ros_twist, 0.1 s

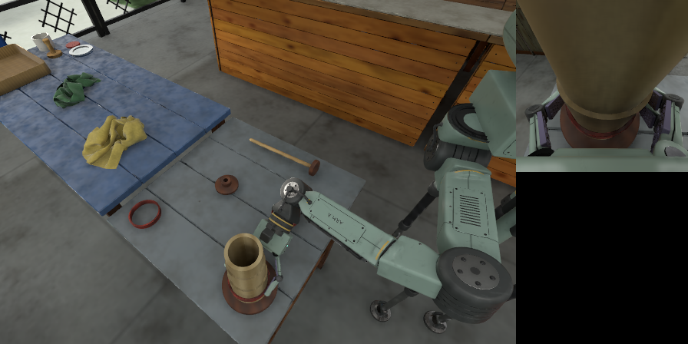R 681 370 61, 34 80 -50, 93 -37 6, 106. Base. Camera 583 559 736, 18 -61 -77, -97 -25 -4

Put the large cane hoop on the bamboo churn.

twist: {linear: {x: 0.000, y: 0.000, z: 0.000}, angular: {x: 0.03, y: -0.01, z: 0.01}}
gripper: {position: 0.120}
cmd_vel: {linear: {x: 0.000, y: 0.000}, angular: {z: 0.00}}
